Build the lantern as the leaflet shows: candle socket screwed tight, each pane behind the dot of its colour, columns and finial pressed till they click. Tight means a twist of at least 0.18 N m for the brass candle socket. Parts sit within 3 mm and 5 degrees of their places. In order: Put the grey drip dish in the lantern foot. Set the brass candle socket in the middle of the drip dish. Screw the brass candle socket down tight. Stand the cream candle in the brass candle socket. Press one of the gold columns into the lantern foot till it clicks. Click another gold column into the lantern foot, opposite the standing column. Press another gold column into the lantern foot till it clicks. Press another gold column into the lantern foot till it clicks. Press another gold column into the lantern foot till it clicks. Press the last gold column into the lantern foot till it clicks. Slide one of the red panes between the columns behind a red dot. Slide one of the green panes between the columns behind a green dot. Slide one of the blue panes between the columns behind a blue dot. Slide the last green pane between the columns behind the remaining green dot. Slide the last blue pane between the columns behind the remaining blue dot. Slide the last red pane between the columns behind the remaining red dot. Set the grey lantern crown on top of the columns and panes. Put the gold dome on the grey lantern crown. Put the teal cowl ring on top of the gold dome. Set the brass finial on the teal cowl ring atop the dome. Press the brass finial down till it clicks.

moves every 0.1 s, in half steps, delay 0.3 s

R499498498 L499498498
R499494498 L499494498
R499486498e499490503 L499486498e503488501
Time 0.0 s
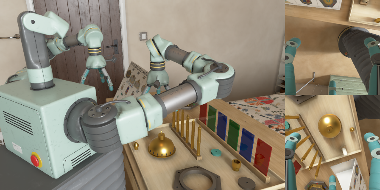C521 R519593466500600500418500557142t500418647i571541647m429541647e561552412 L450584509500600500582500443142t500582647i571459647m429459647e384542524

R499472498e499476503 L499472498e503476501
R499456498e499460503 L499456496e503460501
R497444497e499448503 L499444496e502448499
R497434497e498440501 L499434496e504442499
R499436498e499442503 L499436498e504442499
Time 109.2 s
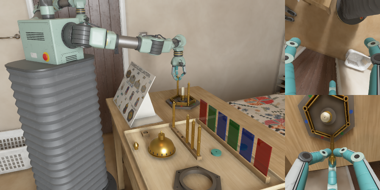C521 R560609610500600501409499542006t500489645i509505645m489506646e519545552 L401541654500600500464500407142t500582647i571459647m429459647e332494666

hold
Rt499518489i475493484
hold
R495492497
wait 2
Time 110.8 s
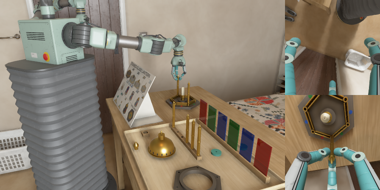C521 R560609610500600501409499542012t500486646i511506646m486507647e519545551 L401541654500600500464500407142t500582647i571459647m429459647e332494666

hold
Ri502501500
R497498497
Ri501500500
hold
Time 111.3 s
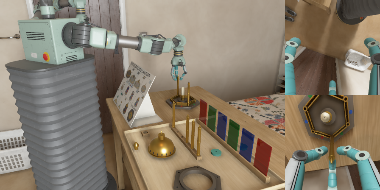C521 R560609610500600501409499542024t500479647i517510646m483510646e519545552 L401541654500600500464500407142t500582647i571459647m429459647e332494666

R497498497
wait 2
R497478497
R497458497
R497438497
R495432491
R493430464
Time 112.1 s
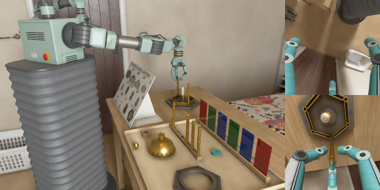C521 R560608610500600501409499542025t500479647i518510646m483510646e520544551 L401541654500600500464500407142t500582647i571459647m429459647e332494666

R493436431
R491456392
R490478369
R489496357
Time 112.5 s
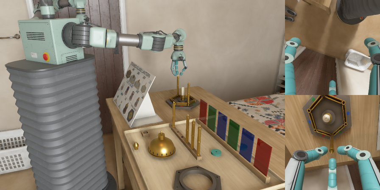C521 R560599609500600501409499542025t500479647i518510646m483510646e521539548 L401541655500600500464500407142t500582647i571459647m429459647e332494666

R488502355
R487502357
R487502357
R487502357
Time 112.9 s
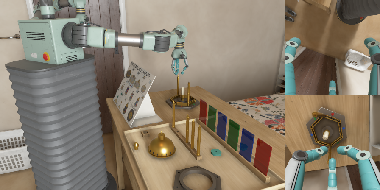C521 R559594587500600501409500542025t500479647i518510646m483510646e526538520 L401541654500600500464500407142t500582647i571459647m429459647e332494666

R488502355
R488502355
R488502355
R486502356
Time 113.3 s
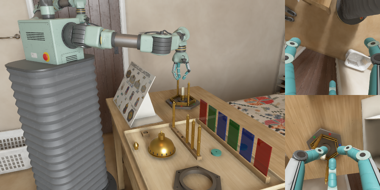C521 R557595563500600501409500542025t500479647i518510646m483510646e523535497 L401541654500600500464500407142t500582647i571459647m429459647e332494666

R486502356
R487502357
R489502357
R489502357
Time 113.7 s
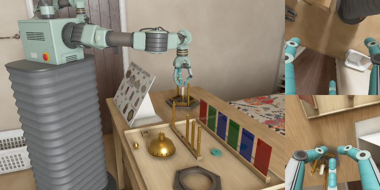C521 R555596539500600501409500542025t500479647i518510646m483510646e515528477 L401541654500600500464500407142t500582647i571459647m429459647e332494666

R488502355
R488502355
R488502355
R488502355e447470452
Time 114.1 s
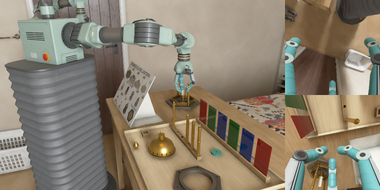C521 R554597515500600501409499542025t500479647i518510646m483510646e505518464 L401541654500600500464500407142t500582647i571459647m429459647e332494666

R489502357e448478455
R487504359e452484461
R488506368e458490467
R489514392497500499500
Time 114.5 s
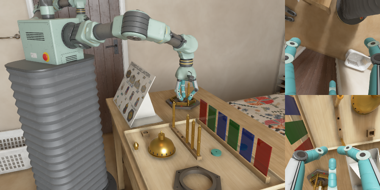C521 R552598494500600501409499542025t500479647i518510646m483510646e498512457 L401541654500600500464500407142t500582647i571459647m429459647e332494666

R493518425
R496516459
hold
hold
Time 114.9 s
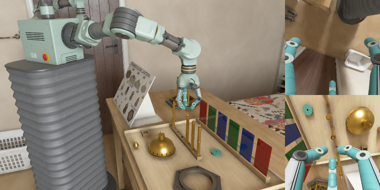C521 R551600470500600501409500542025t500479647i518510646m483510646e490510450 L401541654500600500464500407142t500582647i571459647m429459647e333494666

R496498499
hold
hold
hold
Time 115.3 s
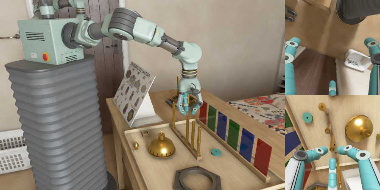C521 R551602467500600500409500542025t500479647i518510646m483510646e490511450 L401541654500600500464500407142t500582647i571459647m429459647e333494666

hold
R499496503
hold
hold
hold
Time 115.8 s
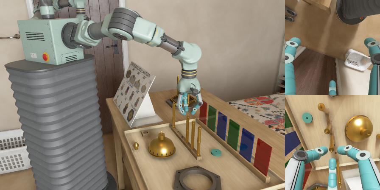C521 R551602467500600500409500542025t500479647i518510646m483510646e490511450 L401541654500600500464500407142t500582647i571459647m429459647e333494666

R496512501
R496528501
R498542501
R500544500
R498538501
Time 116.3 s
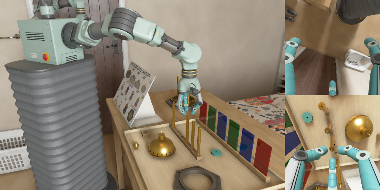C521 R551602467500600500409500542025t500479647i518510646m483510646e490511450 L401541654500600500464500407142t500582647i571459647m429459647e333494666

R498526501500502500500
R496514501
hold
hold
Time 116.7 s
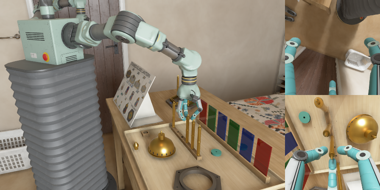C521 R551610467500600500409500542025t500479647i518510646m483510646e493514451 L401541654500600500464500407142t500582647i571459647m429459647e333494666

Rt500504500i497499500m503498500
Rt500505500i496498500m504498500
Rt500505500m504498500
Rt500505500i496498500m504498500
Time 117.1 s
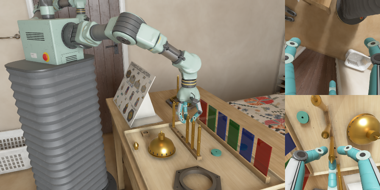C521 R551612467500600500410500543025t500480647i518510646m483510646e493515452 L401541654500600500464500407142t500582647i571459647m429459647e332494666

Rt500505500i496498500m504498500
Rt500505500i496498500m504498500
Rt500505500i496498500m504497500
Rt500504498i495497497m505497497
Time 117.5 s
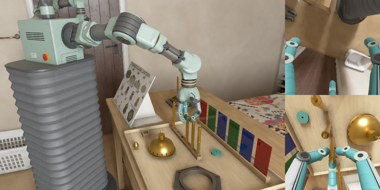C521 R551612467500600500410500543014t500486647i513508646m487507647e493515452 L401541654500600500464500407142t500582647i571459647m429459647e333494666

Rt500511493i485491490m515491490
Rt500519488i477486483m524486482
Rt500520487i475486481m525485480
Ri476486482m525486481
Rt500519488
